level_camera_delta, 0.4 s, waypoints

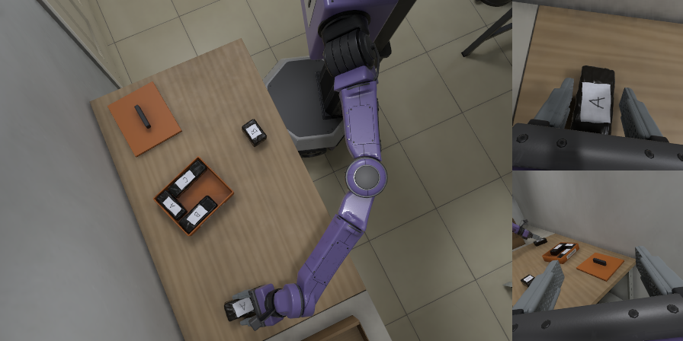R -246 826 763, -34 9 -94, -94 -2 34, 94. L -34 1064 -194, -67 71 -22, -32 0 95, 61. Base. Camera 1118, 0 98 18, 100 0 0

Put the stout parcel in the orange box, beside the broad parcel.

R500500500 L499505499500500500500 B500500500
